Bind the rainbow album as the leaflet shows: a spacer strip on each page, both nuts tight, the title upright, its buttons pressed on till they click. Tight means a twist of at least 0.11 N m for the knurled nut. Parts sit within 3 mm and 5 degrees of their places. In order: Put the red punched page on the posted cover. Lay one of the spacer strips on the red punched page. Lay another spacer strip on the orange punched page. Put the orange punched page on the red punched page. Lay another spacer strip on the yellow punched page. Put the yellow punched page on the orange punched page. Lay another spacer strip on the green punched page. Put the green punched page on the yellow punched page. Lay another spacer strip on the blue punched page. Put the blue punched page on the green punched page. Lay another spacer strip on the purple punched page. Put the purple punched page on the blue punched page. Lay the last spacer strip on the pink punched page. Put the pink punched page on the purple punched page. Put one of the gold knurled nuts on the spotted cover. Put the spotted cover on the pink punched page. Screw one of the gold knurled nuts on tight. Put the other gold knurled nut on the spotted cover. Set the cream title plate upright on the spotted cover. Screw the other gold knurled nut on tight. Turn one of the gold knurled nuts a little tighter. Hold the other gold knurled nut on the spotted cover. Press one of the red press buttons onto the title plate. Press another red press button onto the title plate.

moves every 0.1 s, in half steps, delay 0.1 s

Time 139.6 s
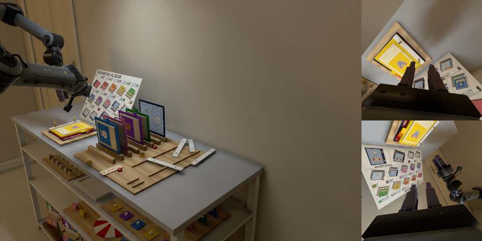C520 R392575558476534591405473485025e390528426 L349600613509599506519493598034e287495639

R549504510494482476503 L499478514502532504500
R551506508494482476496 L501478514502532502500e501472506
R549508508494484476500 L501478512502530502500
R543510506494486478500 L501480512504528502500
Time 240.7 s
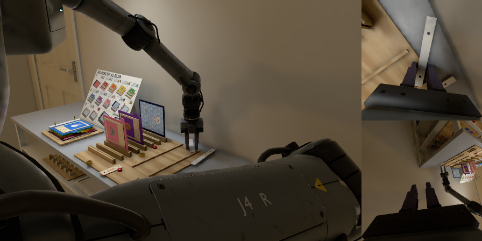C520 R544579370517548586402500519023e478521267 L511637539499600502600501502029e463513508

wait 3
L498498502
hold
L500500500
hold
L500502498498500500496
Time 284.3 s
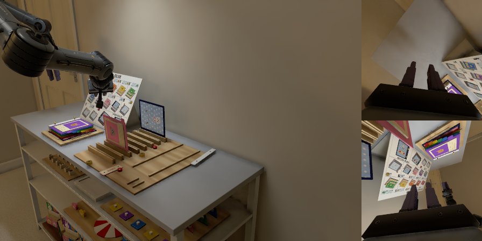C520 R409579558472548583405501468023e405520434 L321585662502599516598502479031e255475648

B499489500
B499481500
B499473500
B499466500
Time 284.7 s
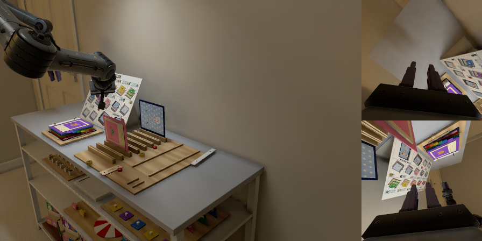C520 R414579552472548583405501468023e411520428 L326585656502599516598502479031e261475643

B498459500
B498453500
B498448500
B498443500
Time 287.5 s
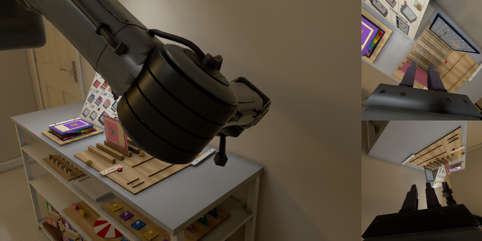C520 R520579435484548586402501481023e499520313 L447585550504599515594501465031e380475545

B514448433
B514449434
B513453438
B511460446
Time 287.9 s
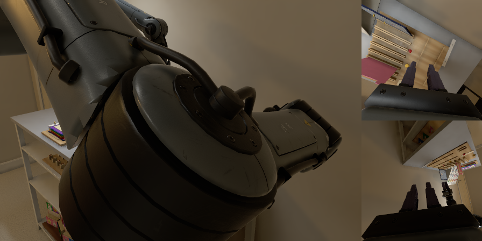C520 R542579395502548587400501501023e496520280 L493585522507599514585501447031e427475532

B509469458
B506479472
B503490487
hold
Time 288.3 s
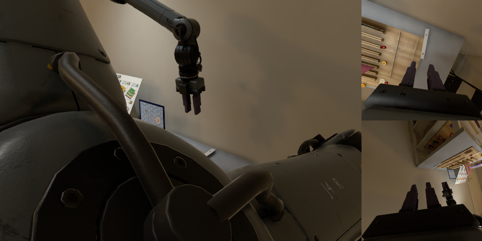C520 R549579375510548587401501511023e492520265 L512585506508599513579502439031e448475522

hold
hold
hold
hold
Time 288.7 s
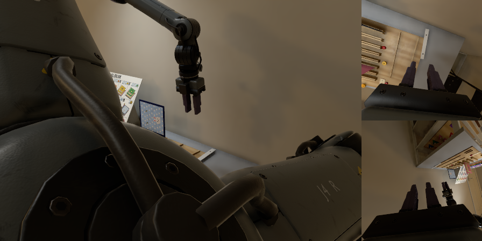C520 R548579376510548587401501511023e492520266 L512585508508599514579502439031e447475523

hold
L504522504498500502500
L509546507494500504503
L515562509493500507500
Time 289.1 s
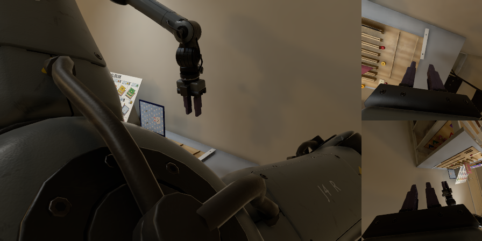C520 R548579376510548587401501511023e492520265 L513590508507599512579502439031e449478522

L519570510493500509497
L519576510493500509500
L517578511493500507496
L515576511493500507496
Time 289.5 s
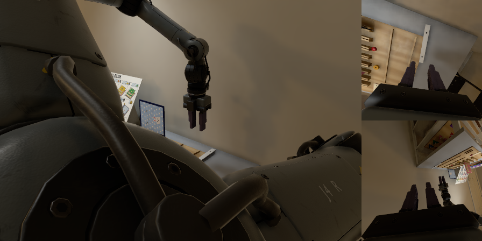C520 R548579376510548587401501511023e492520265 L517607511500600506579503439027e459488516

L513572513493498507500
L511566513
L507560511498500502500
L505552508
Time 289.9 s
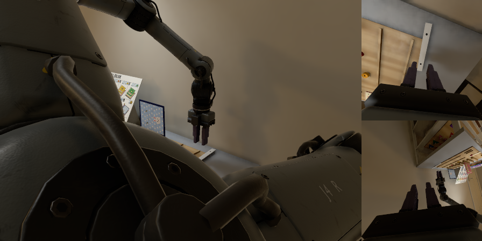C520 R548579376510548587401501511023e492520265 L519621513496600502580504440029e465497509

L507546507
L504540506
L504532504
L504522504
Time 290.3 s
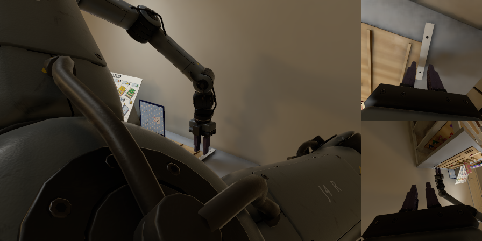C520 R548579376510548587401501511023e492520265 L520632514496600501580504440029e469508501

L502512502500500498503
L500504502
hold
hold
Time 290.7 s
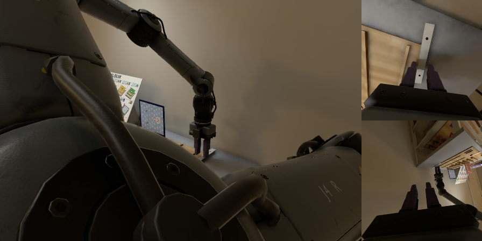C520 R548579376510548587401501511023e492520265 L520633515497600501580503440032e469509500

L500500500500500500495
L500500500
hold
L500500500500500500505
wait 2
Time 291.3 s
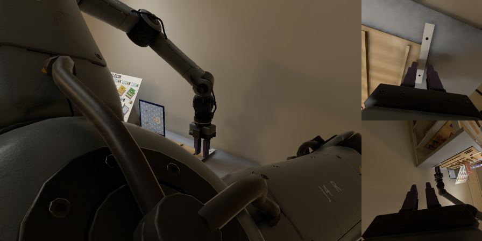C520 R548579376510548587401501511023e492520265 L520633515497600501580503439027e469509500

hold
hold
hold
L498500502
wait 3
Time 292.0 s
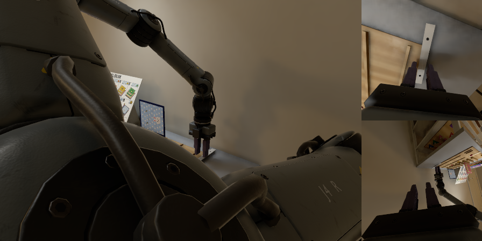C520 R548579376510548587401501511023e492520265 L520633515497600501580503439027e469509500

hold
L500506498
L500510498502500500500
L500512498
L500510500
L502508500
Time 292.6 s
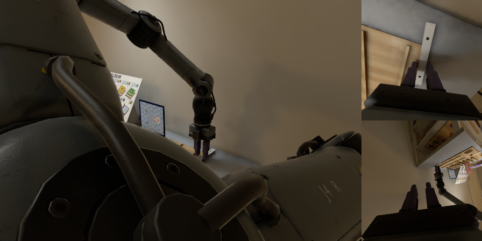C520 R548579376510548587401501511023e492520265 L520635515497600502580504440027e469511499

L502508502
L500508500
hold
L500502500
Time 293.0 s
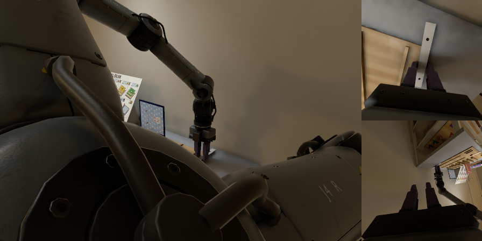C520 R548579376510548587401501511023e492520265 L520637515497600502580504440027e470512497

hold
hold
L500500500500500500496
hold
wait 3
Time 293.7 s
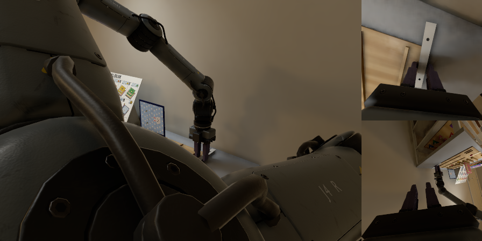C520 R548579376510548587401501511023e492520265 L520637515497600502580504440023e470513497

L500500500500500500496
hold
L500500500500500500496
hold
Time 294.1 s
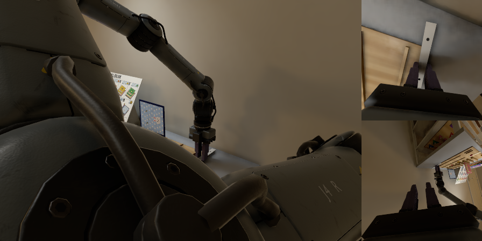C520 R548579376510548587401501511023e492520265 L520637515497600502580504440019e470513497

L500500500500500500496
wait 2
L500490498
L500480496
L500472496
L497468492
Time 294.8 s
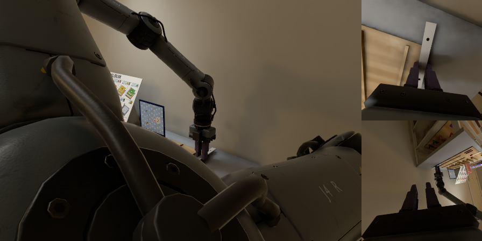C520 R548579376510548587401501511023e492520265 L520634514497600502580504440019e469509501

L493460485
L492454475
L489448469498496502500
L489444463498494500500
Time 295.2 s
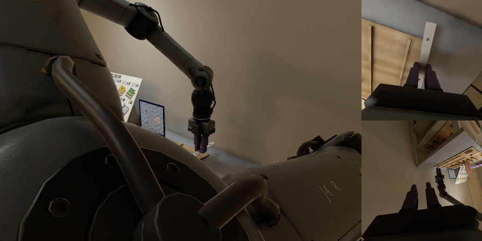C520 R548579376510548587401501511023e492520265 L519625510497600502580504440019e465500508

L491448465500488500500
L493456468500480500500
L497466470498474500500
L500472472498470500500
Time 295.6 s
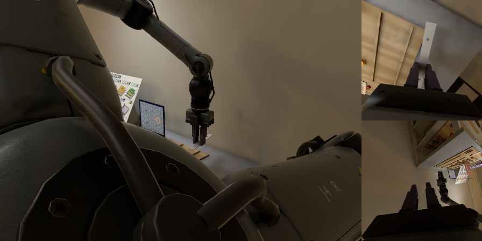C520 R548579376510548587401501511023e492520265 L517614503497600502587503450019e461495513

L500476472500468500500
L500476472500468500500
L500476474500468500500
L500476476500466500500
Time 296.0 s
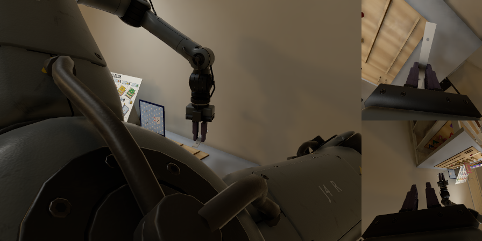C520 R548579376510548587401501511023e492520265 L517609497497600501595503470019e460494514

L500476476500466500500
L500476474500468500500
L502476474500468500500
L502476476500466500500
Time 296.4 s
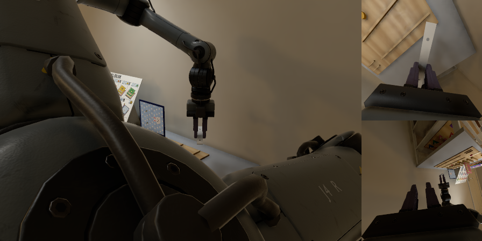C520 R548579376510548587401501511023e492520265 L517602491498600500600502499019e459493514

L502476478498466498500
L500476476498468498500
L498476476500468500500
L500476476500466500500
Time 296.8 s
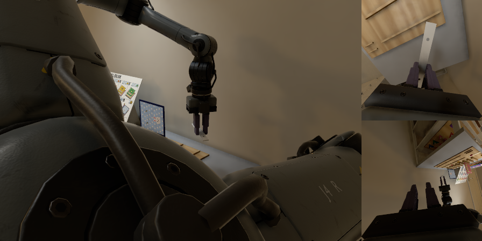C520 R548579376510548587401501511023e492520265 L517597486499600499597502524019e458493515

L500478476500466500500
L498482478500466500500e504494500
L496486478500468498500
L496490480498468498500
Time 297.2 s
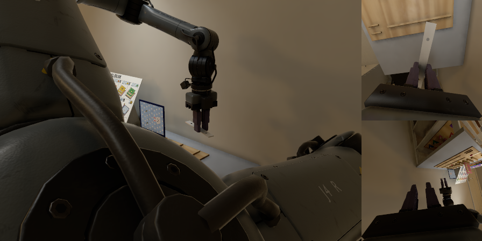C520 R548579376510548587401501511023e492520265 L516592481500600499587501549019e459492515

L496494482498466498500
L494496480500468498500
L494496480500468498500
L494496482498468498500
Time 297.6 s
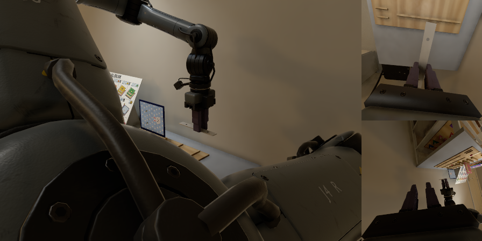C520 R548579376510548587401501511023e492520265 L515591477502600498572500569019e458494515

L494498482498468498500
L492498483500466498500
L492498481500466496500
L494498482498468496500
